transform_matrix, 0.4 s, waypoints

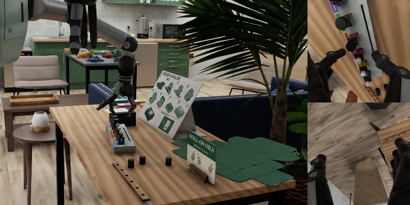R 366 -303 499, 0 0 -100, 0 100 0, 126, tips 0 -75 145, 23 74 147, 0 74 147, -23 74 147. L 434 511 128, -10 3 -99, 97 -22 -10, 49, tips 0 34 145, 23 -100 132, 0 -33 146, -23 -101 130. Base. Camera 487 -1164 566, 5 97 -22, 100 -5 3
right matrix: -1.000 0.000 -0.002 0.366 0.000 1.000 -0.002 -0.303 0.002 -0.002 -1.000 0.499; gripper: 0.126; thumb: 0.000 -0.075 0.145; index: 0.023 0.074 0.147; middle: 0.000 0.074 0.147; ring: -0.023 0.074 0.147
left matrix: 0.217 0.971 -0.097 0.434 0.976 -0.215 0.031 0.511 0.009 -0.101 -0.995 0.128; gripper: 0.049; thumb: 0.000 0.034 0.145; index: 0.023 -0.100 0.132; middle: 0.000 -0.033 0.146; ring: -0.023 -0.101 0.130
base: 0.000 0.000 0.000

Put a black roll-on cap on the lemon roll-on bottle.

right matrix: -1.000 0.001 -0.001 0.365 0.001 1.000 -0.001 -0.303 0.001 -0.001 -1.000 0.499
left matrix: -0.472 0.878 -0.078 0.478 0.882 0.470 -0.042 0.389 0.000 -0.089 -0.996 0.118; gripper: 0.050; thumb: 0.000 0.035 0.145; index: 0.023 -0.103 0.129; ring: -0.023 -0.103 0.130
